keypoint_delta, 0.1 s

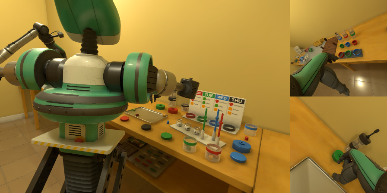R 79 323 1111, 1 100 0, 52 -1 85, 21, tips 15 22 125, 15 72 126, 6 44 74, -10 40 66, -22 39 60. L -542 68 981, 0 100 0, -15 0 -99, 96, tips 15 12 123, 21 -106 124, 4 -106 125, -13 -107 122, -28 -104 102. Base. Camera 408, 1 25 97, 100 -5 0

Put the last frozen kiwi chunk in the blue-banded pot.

R448500492503501501494501496t500500500i500499500m500500500r500500500l500500500 L500500500500500500500500500 B500500500
